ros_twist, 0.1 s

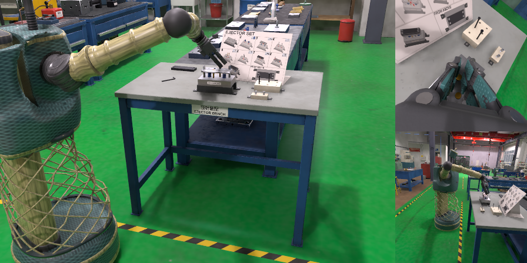R 877 -365 154, 52 -37 -77, -58 -81 0, 12. Base. Camera -621 -1765 706, 62 66 -42, 72 -69 -3

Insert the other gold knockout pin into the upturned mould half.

twist: {linear: {x: 0.006, y: 0.000, z: 0.001}, angular: {x: 0.00, y: 0.00, z: 0.00}}
gripper: {position: 0.026}
cmd_vel: {linear: {x: 0.000, y: 0.000}, angular: {z: 0.00}}
